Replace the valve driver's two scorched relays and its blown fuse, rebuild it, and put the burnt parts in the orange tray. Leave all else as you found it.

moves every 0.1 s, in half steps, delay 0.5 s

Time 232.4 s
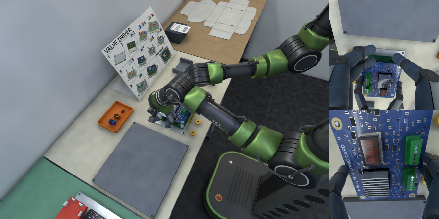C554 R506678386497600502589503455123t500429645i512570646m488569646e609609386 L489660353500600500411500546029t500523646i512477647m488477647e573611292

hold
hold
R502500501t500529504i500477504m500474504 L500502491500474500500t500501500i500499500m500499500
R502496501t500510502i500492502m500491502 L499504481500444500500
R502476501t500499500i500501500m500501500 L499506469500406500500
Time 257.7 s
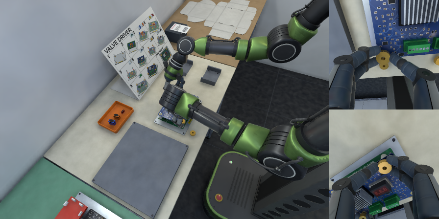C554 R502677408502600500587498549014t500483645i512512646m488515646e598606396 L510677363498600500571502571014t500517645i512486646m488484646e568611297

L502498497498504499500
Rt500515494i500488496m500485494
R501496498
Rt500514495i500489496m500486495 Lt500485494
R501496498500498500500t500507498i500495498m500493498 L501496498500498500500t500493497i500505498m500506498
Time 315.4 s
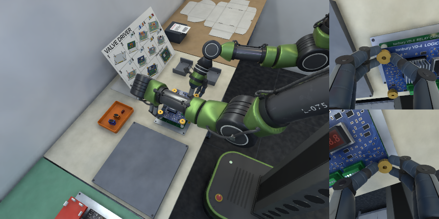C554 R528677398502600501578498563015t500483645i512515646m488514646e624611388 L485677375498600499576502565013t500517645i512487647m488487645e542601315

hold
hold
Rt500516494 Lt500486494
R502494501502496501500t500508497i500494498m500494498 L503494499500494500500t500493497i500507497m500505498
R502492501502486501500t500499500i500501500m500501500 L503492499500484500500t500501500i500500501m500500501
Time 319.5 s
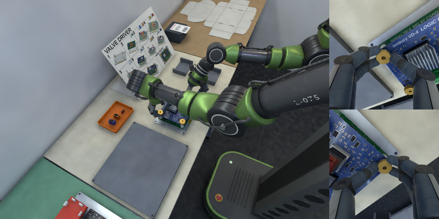C554 R528677398503600500596497529013t500483645i512513646m488514646e628611388 L486677375499600500595501531013t500517645i512486646m488487646e537597320

hold
R501496498
hold
R501494498
R501494498501500498500
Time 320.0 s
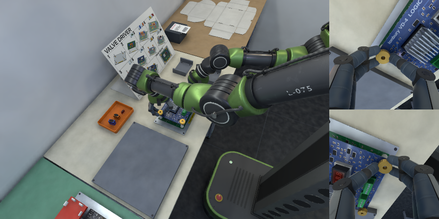C554 R528677398500600500600500501014t500483645i512514647m488515646e631611387 L486677375500600500600500502013t500516645i512485646m488486646e533593324

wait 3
Rt500510496 Lt500485494
R504492497499496502500t500505499i500495499m500496499 L503494499500496500500t500493497i500506498m500506498
R504490497499488502500t500499500i500501500m500501500 L503492499500486500500t500501500i500499500m500499500
R504486497500454500500t500498500i500502500m500502500 L503488499500452500500t500502500i500498500m500498500
R504484497500418500500t500497500i500503500m500503500 L503484499500416500500t500503500i500497500m500497500
R504488497500384500500t500497500i500503500m500504500 L500486500500384500500t500503500i500497500m500497500
R502492497500366500500i500503500 L501490498500366500500
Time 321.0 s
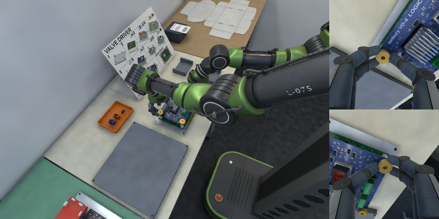C554 R528677398501600500600499501014t500484645i512514646m488515646e630611387 L486677375500600500600500502013t500516645i512485646m488486646e533593324

R499496497499356502500t500498500 L501494498503356499500
R499496497499352502500i500502500 L503496499503350499500t500501500i500498500m500498500
R499496497497350501500i500502500m500501500 L502498501503348499500t500501500m500498500
R501498498497348501500 L502498501502348501500
R503504499498352499500m500501500 L502504501502352501500t500501500
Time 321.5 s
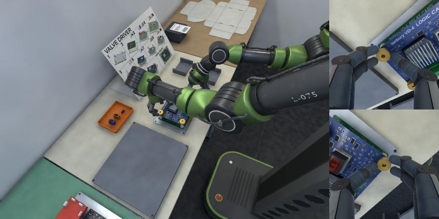C554 R528675398502600501594498535021t500480645i512517647m488518647e629611387 L486675375499600499593501537020t500520645i512482647m488482646e537597319

R503510499498358499500 L502510501503358504500m500499500
R504512497497390496500 L502512501503390504500
R504508497497432496500 L501508503504434505500
L499502502503470504500
hold
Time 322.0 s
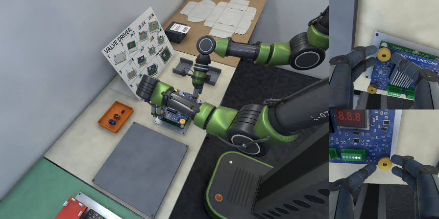C554 R528674398500600502522498598026t500478645i512520647m488521647e615611391 L485674375501600499518501598025t500521645i512479647m488480647e551606308

R503498499
hold
Rt500502500i500497500m500498500 Lt500499500i500502500m500502500
Rt500505500i500494500m500495500 L503500499t500491500i500506500m500505500
R500500500502502501500 L504500497498502499500t500490500
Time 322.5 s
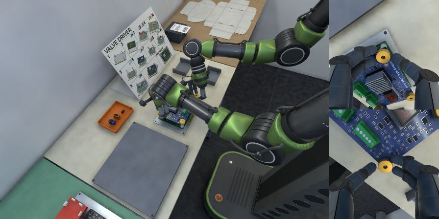C554 R528676398499600500455500589026t500478645i512521647m488521647e604608393 L485676376500600500452500588026t500522645i512479647m488479647e559608305

R502500501503504499500t500505500i500494500m500495500 L504500497498504499500t500496500i500506500m500505500
R502500501500508500500t500501500i500499499m500495500 L504500497498508499500t500502500i500501500m500502500
R502500501500534500500i500498499m500499500 L504500497500534500500t500494498i500505498m500504499
R501500498500574500500t500508497i500493497m500495498 L504500497500574500500t500486495i500509496m500508497
R501500498500610500500t500515494i500488496m500490496 L504500497500610500500t500480491i500513494m500512495
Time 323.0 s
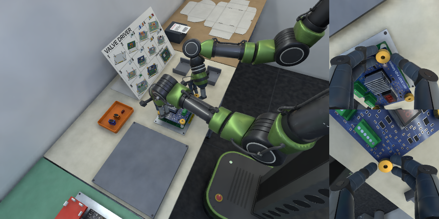C554 R528676398500600500454500589021t500480645i512518647m488519647e604608393 L485676376500600500451500587019t500518645i512482647m488481647e559608305

R501500498500632500500t500516493i500488496m500489495 L504500497500634500500i500512495
R500498500500644500500t500516493i500489496m500488495 L504498497503646499500t500481492
R500498500499648502500t500517493i500489496 L504498497503652499500t500482493
R500496500499650502500 L504498497503652499500m500509497
R502496501501650503500 L504496497501652498500
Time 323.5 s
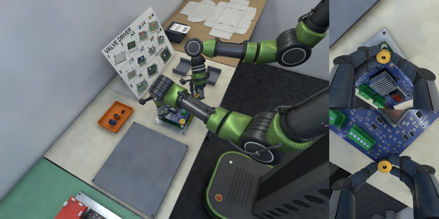C554 R528676398500600501476499597016t500482645i512515646m488516647e606609393 L485676375500600499472501596015t500518646i512485646m488485646e558608305

R502496501501646503500 L504496497499648497500
R502498501501638503500 L502496497499640497500
R500496500502618505500 L504496497499620497500
R500496500502578505500 L504496497499580497500
hold
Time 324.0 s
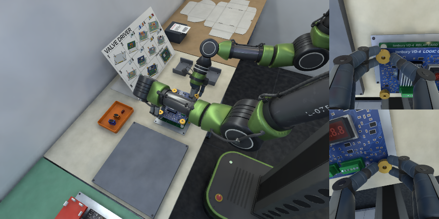C554 R528676398502600501566498575014t500483645i512513646m488514646e620611390 L486677375498600500564502577014t500516645i512486646m488486646e546603312

R500496500501516503500
Lt500487495i500510497m500508497
Lt500489495
hold
Lt500489496
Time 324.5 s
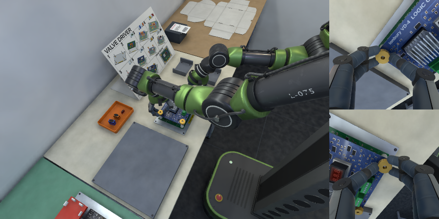C554 R528676398501600499600499505013t500483645i512513646m488514646e630611387 L486677375499600501600501507013t500516645i512485646m488485646e534594322

hold
L501496498
R502498501
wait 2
R502496501500496500500t500510496i500493497m500493497 L503494499500496500500t500493497i500506498m500504498
R502494501500486500500t500502500i500499500m500499500 L503492499500488500500t500499500i500501500m500501500
R503490499500454500500t500499500i500501500m500501500 L502488501500454500500t500501500i500499500m500499500
R503484499500418500500t500497500i500502500m500502500 L500484500500418500500t500503500i500497500m500498500
R503484499500386500500t500497499i500503499m500503499 L502484501500384500500t500503500i500496500m500497500
R501488498499364502500t500498500i500503500m500503500 L503490499500364500500t500503500i500496500m500496500
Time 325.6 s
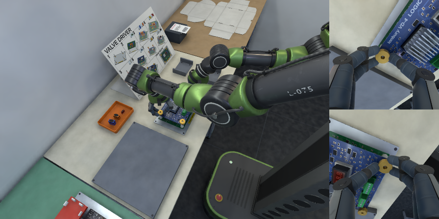C554 R528676398501600500600499501013t500484645i512514646m488515646e630611387 L486676375500600500600500503014t500516645i512484646m488484646e533593324

R502494497499354502500t500499499i500503500 L503496499500354500500t500502500m500498500
R500498496499350502500t500499500 L503498499503350499500t500502500m500498500
R499498497497350501500i500502500 L502498501503350499500
R501498498497350501500i500503500m500501500 L503498499503350502500t500501500
R503502499497352498500 L502504501502352501500t500501500
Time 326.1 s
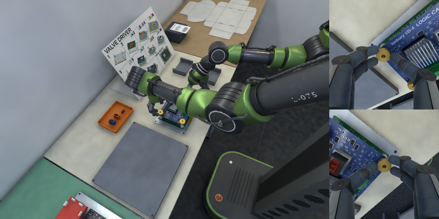C554 R528675398502600500594498535020t500480645i512516646m488517646e628611388 L486675375499600500593501537020t500519645i512482647m488482646e537597319

R505510498498358499500m500501500 L502512501503358504500
R504512497497390496500m500501500 L499512502503390504500
R504508497499432497500t500499500 L501508503504432505500
hold
hold
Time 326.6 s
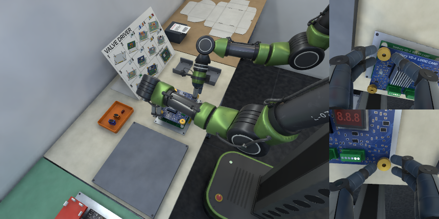C554 R528674398500600502521498598024t500479645i512520646m488520646e615610391 L485674375501600498518502598025t500522646i512479647m488479647e551606308

L501498498
hold
hold
hold
hold
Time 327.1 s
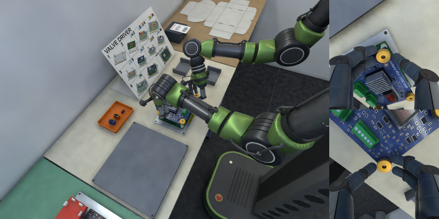C554 R528676398500600501455499589026t500478645i512521646m488521646e604608393 L485676376500600500452500588026t500522646i512479647m488479647e559608305

R501502498 L501500498
L502500497498500499500
hold
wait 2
R503496499498502499500t500505500i500494500m500494500 L502498501502502501500t500495500i500506500m500505500
R503496499498504499500i500496500m500496500 L502498501502504501500
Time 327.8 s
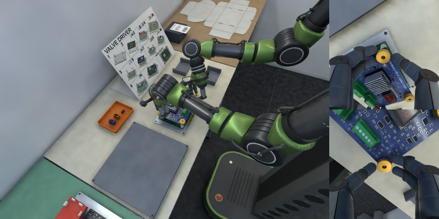C554 R528676398500600501454499589027t500478645i512521646m488521646e604608393 L485676376500600500451500587026t500522646i512479647m488479647e560608305

R503496499498506499500t500504499i500496499m500496499 L502498501502506501500t500495500m500505500
R501498498499514502500t500499500i500497500m500497500 L502500501500514500500t500499500i500506500m500505500
R501498498499546502500i500495500m500496500 L503500499500546500500i500501500m500505500
R501498498500584500500i500501501 L503500499500584500500t500496499i500504499m500502500
R501498498500618500500t500502499i500498499m500498499 L504498500500618500500t500489496i500508497m500505498
R501498498500636500500t500509497i500494497m500494497 L503498502500638500500t500483493i500513495m500509496
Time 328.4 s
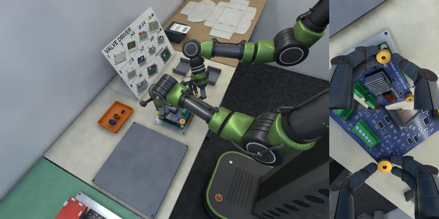C554 R528676398500600500454500589021t500481645i512518647m488518647e604608393 L485676375500600500451500587020t500519646i512482647m488482647e559608305

R501498498499646502500t500515494i500489495m500489495 L503498502503648499500t500481492i500513494m500511495
R501498498499648502500t500515495i500489496m500489496 L503496499504652497500i500514494
R500496500499650502500 L503496499504652497500
R500496500501650503500t500514495 L503496499501650498500i500513495
R500496500500644504500 L503494499501644498500
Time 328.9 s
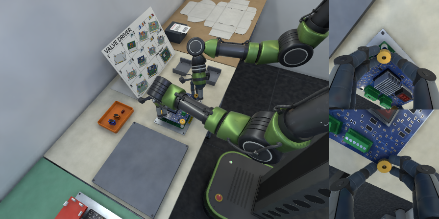C554 R528676398500600501489499599019t500480645i512517647m488516647e609609393 L485677375500600499485501599016t500518646i512485647m488486647e556607306

R500496500502636505500 L503494499499636497500
R500496500502604505500 L503494499499608497500
R500496500502564505500 L503494499498568499500
hold
Rt500508497i500494497m500493497
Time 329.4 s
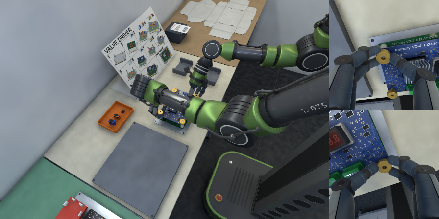C554 R528677398502600500578498563014t500483644i512514645m488513645e624611389 L486677375499600500576501565013t500516645i512486646m488487646e541600315

hold
hold
Ri500493498 Lt500485494
R500496500500498500500t500504499i500497499m500497499 L502494501500496500500t500493497i500507498m500506498
R503494499500488500500t500499500i500500501m500500501 L502492501500486500500t500501500i500499500m500499500
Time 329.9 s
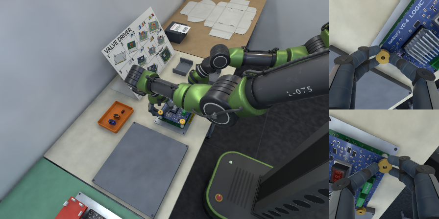C554 R528676398500600499600500502014t500483644i512514646m488514646e631611387 L486677375500600500600500504013t500516645i512485647m488486646e533593324

R503490499500456500500t500498500i500501500m500501500 L502488501500454500500t500502500i500498500m500498500
R503484499500422500500t500497500i500503500m500502500 L502484501500420500500t500503500i500497500m500497500
R503486499500388500500i500502499m500502499 L502486501500388500500t500503500i500496500m500497500
R502490497500368500500 L501490498500368500500t500503500
R500496496499356502500 L501496498502356501500t500501500
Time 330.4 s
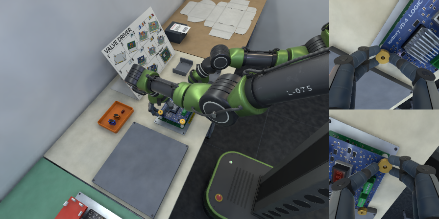C554 R528676398500600500600500502015t500483644i512515646m488515646e631611387 L486677375500600500600500503014t500516645i512485647m488485646e533593324

R499496497499352502500 L503498499503352499500t500501500i500498500m500498500
R499496497497350501500i500502500m500503500 L503498499503350499500t500501500
R501496498497350501500t500499501i500503501m500503501 L503498499502350501500
R503502499498352499500m500503501 L503502499502352501500m500499500
R503510499498356499500t500498501 L502510501503356504500
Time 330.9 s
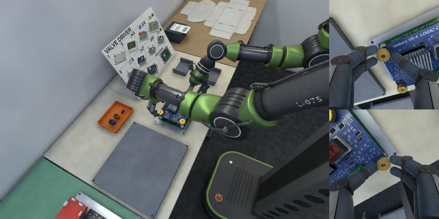C554 R528675398501600501581499558021t500480644i512518646m488517646e627611388 L485675376500600499579501561023t500521645i512480647m488481647e539599317

R505512498499386497500 L499512502504386505500
R504508497497428496500m500501500 L501508503504428505500
hold
L503500499
hold
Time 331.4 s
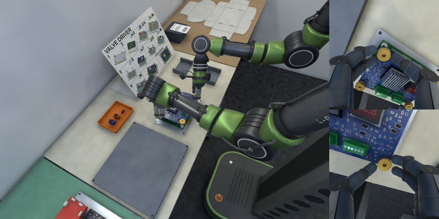C554 R528675398499600501494499600025t500479645i512521646m488520647e612610392 L485675375501600498490502600025t500522645i512479647m488479647e554607307

hold
Rt500501500i500499500m500499500 Li500502500m500501500
R501500498502502501500t500505500i500495500m500495500 L501498498498502499500t500492501i500506500m500505500
L501500498498504499500t500491501
R503500499502504501500t500505500i500495500m500495500 L501498498498506499500t500495500i500506499m500505500
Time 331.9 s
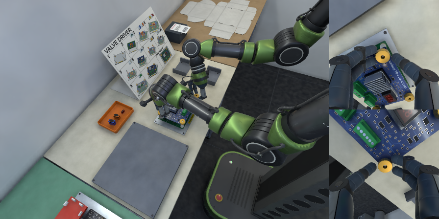C554 R528676398500600499454501589026t500478645i512521646m488521647e604608394 L485676376500600501451499587025t500522645i512479647m488479647e559608305

R503500499502512501500t500501500i500495500m500495500 L502500497498512499500i500502499m500501499
R502500501502546501500i500499500m500499500 L504500497500546500500t500492497i500507498m500506498
R500500500500584500500t500507497i500495498m500495498 L504500497500584500500t500485494i500511496m500510496
R501500498500618500500t500514494i500491496m500491496 L504500497500620500500t500480491i500514494m500513495
R501498498500638500500t500519492i500488495m500487495 L504498497500638500500i500513495
R500496500500646500500t500517493m500489496 L504498497503648499500m500511496
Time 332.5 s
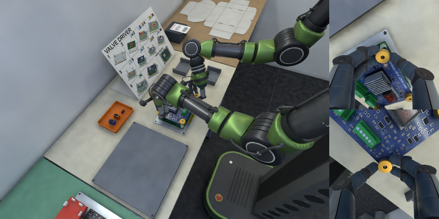C554 R528676398500600500455500589019t500482646i512517647m488517647e604608393 L485676376500600500453500588018t500518647i512483647m488482647e559608305

R500496500499650502500 L504498497503652499500
R500496500499650502500 L504498497501652498500
R500496500501650503500 L504498497501652498500t500482492
R502496501501644503500 L502496497499646497500
R502496501503636504500 L502496497499638497500
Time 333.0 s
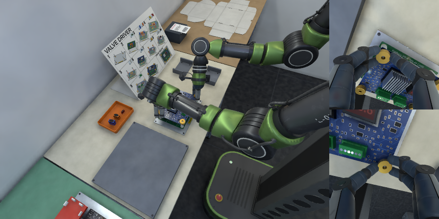C554 R528677398501600501517499598014t500483645i512514646m488514646e612610392 L485677376499600498514502599015t500517646i512485646m488485646e553607308

R500496500502606505500 L503496495499608497500
R500496500502566505500 L502496497499568497500
hold
hold
Lt500484494i500510497m500510497
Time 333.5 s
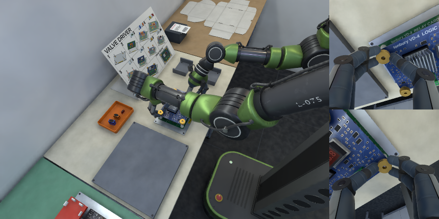C554 R528677398503600500593498538013t500483645i512514646m488513646e626611388 L486677375498600500592501540014t500517645i512486646m488484646e539599317

hold
Rt500515494i500490496m500491496 Li500510496
R502494501500498500500t500507497i500495498m500495498 L501496498500498500500t500492497i500505498m500505498
R502494501500494500500t500499500i500501500m500500501 L501496498500494500500t500501500i500501500m500501500
R503490499500468500500t500498500i500502500m500501500 L501492498500468500500t500502500i500499500m500499500
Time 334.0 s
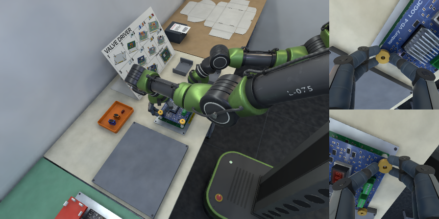C554 R528677398501600499600499501013t500484645i512514646m488514646e631611387 L486677375500600500600500503014t500517645i512485646m488484646e533593324

R503486499500430500500t500497500i500503500m500502500 L501486498500430500500t500503500i500497500m500497500
R504484497500396500500t500497500i500503500m500503499 L503484499500394500500t500503500i500496500m500496500
R502488497500372500500 L503488499500370500500
R500492496499358502500 L503494499500358500500i500496500m500498500
R499496497499352502500 L503496499502352501500
R499496497497350501500i500502500m500502500 L502498501502350501500
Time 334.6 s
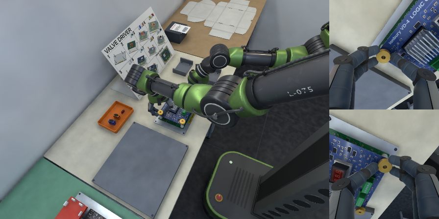C554 R528676398501600500600499509018t500481645i512516646m488516647e630611387 L486676375500600500599500511018t500519646i512484647m488483647e533593323

R501498498497350501500t500499500m500502500 L502498501502350501500t500501500m500499500
R501500498496350500500i500502500 L502502501503352502500
R503508499498354499500t500499501m500502501 L502508501503356502500
R503512499499374497500 L502512501503374502500
R504510497499416497500 L501508503503416504500
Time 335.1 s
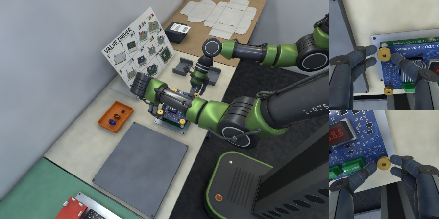C554 R528675398501600502557498582023t500479645i512519646m488519646e623611389 L485675375499600498554502584025t500522646i512479647m488480647e544602313

R504504497499456497500 L501504503503456504500
hold
hold
hold
hold
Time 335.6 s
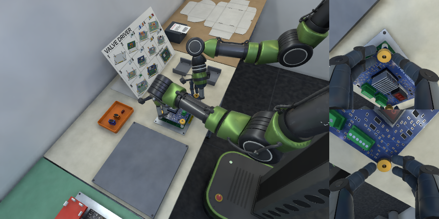C554 R528676398499600501465499594026t500478646i512521646m488521647e607609393 L485676375501600499462502592027t500523646i512479647m488479647e557608306

R500500500498502499500t500506500i500494501m500494500 Lt500494500i500506500m500505500
R500500500498504499500i500491501 L502498497500502500500
Rt500506500i500495500 L502498497500504500500t500494500m500505500
R501498498500512500500t500501500i500499500m500494500 L502498497500512500500t500494500i500506500m500505500
R501498498500546500500t500505498i500495498m500497499 L504500497500546500500t500499500i500501500m500505500
R501498498500584500500t500511496i500490497m500493498 L504500497500586500500t500495498i500503499m500502499
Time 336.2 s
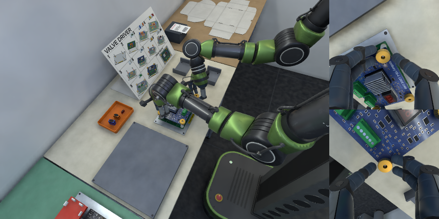C554 R529676398500600501454499589026t500478646i512521646m488522647e604608393 L485676376500600500451500587027t500523646i512479647m488479647e559608305

R501500498500618500500t500514494i500487496m500491496 L504500497500620500500t500489495i500508497m500506497
R500498500500636500500i500489496 L503498499502638501500t500481492i500512495m500509496
R500498500499646502500t500515494i500488496m500491496 L503498499503648499500t500480491i500512495m500510496
R500498500499650502500t500516493i500487495m500490496 L503498499503652499500
R500498500501650503500t500518492i500486494m500489495 L504496497502652497500
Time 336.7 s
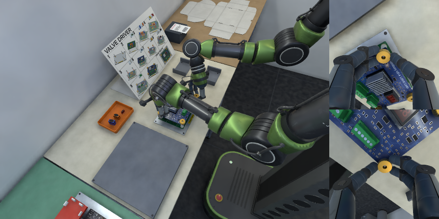C554 R528676398500600500461500592018t500481646i512517647m488516647e604608393 L485676375500600499458501591016t500518647i512484648m488485647e559608305

R500498500501650503500 L504496497501652498500m500510496
R500496500501644503500 L504496497499644497500
R500496500500636504500m500490496 L502496497499638497500
R500496500502604505500 L504496497497608496500
R500496500502564505500 L504494497499568497500
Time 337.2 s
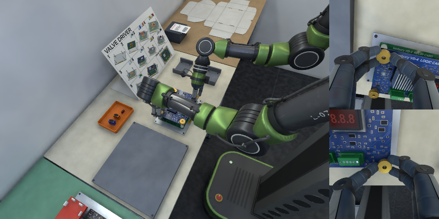C554 R528677398501600500546499589015t500483645i512515647m488514646e618611390 L486677375499600499543501590013t500517645i512486646m488486646e548604310

hold
Rt500514495i500488496m500491497
R501496498502504501500t500512496i500490497m500492497
hold
hold
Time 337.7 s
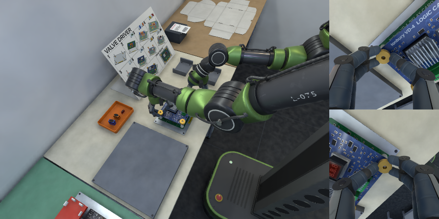C554 R528677398501600499599499514014t500483645i512514646m488514646e630611387 L486677375499600501599501517013t500516645i512486646m488486646e535595322

hold
L501496498
hold
Lt500484493i500513495m500512496
R503496499
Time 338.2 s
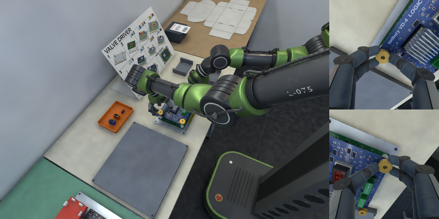C554 R528677398500600500600500501015t500483645i512515647m488515646e631611387 L486677375500600501600500503013t500515645i512485646m488486646e533593324

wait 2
R503494499500496500500t500508497i500492497m500494498 L503494499500496500500t500488496i500509497m500508497
R503492499500486500500t500502499i500498499m500498499 L503492499500488500500t500496499i500503499m500502499
R504488497500456500500t500499500i500501500m500501500 L501488498500456500500t500501500i500499500m500499500
R504484497500422500500t500498500i500503500m500503500 L501484498500420500500t500502500i500498500m500498500
R504484497500390500500t500497500i500504500m500504500 L501484498500388500500t500503499i500497500m500497500
R502490497500368500500t500496500i500505500m500505500 L503490499500368500500t500503499i500496500m500496500
R500494496499356502500 L503496499501356498500
R497496496497350501500i500502500m500502500 L502498501503352499500i500497500
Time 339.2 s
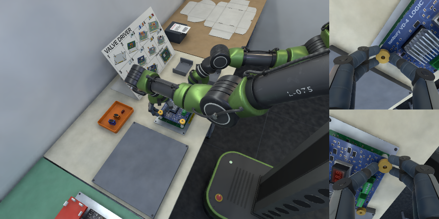C554 R528676398500600500600500505016t500482645i512516647m488515646e631611387 L486676375500600500600500507015t500517646i512485647m488485646e534593324

R499496497497350501500i500502500 L502498501503350499500m500498500
R501498498497350501500 L503498499502350501500
R503502499498352499500i500501499 L503504499502352501500
R503510499498356499500i500500499m500501500 L503510499503356504500t500501500
R503512499497386496500 L502512501503384504500
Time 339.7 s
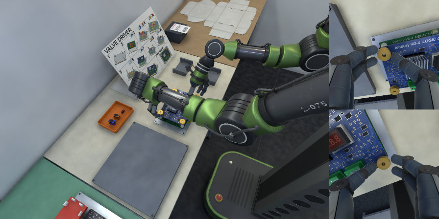C554 R528674398501600501568499574026t500478646i512521647m488521647e625611388 L485675375499600499565501576023t500521645i512480647m488481646e542601315

R504508497497428496500 L501508503503428504500
hold
hold
hold
hold
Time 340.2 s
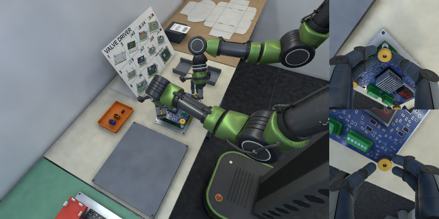C554 R528675398499600501474499597027t500477646i512522646m488521647e609609393 L485676375501600498471502596025t500522645i512479647m488479646e556607306

hold
hold
R500500500
hold
R500500500
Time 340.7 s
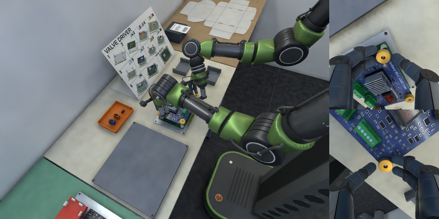C554 R529676398500600499454501589027t500477646i512522646m488522647e604608393 L485676376500600500451500587026t500522645i512479647m488479646e559608305

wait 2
R502500501502502501500t500505500i500496500m500495500 L503498499502502501500t500496500i500505500m500505500
R502500501502504501500i500490500m500490500 Lt500490500
R503500499502506501500t500505500m500493500 L503498499502504501500i500505500
R503498499501512503500i500495500m500495500 L503498499500512500500t500501500i500505500m500505500
R503498499501546503500t500504499i500499500m500497499 L504498497498546499500t500497499i500503499m500502499
R501500498500584500500t500510496i500495497m500492497 L504500497498586499500t500491496i500508497m500507497
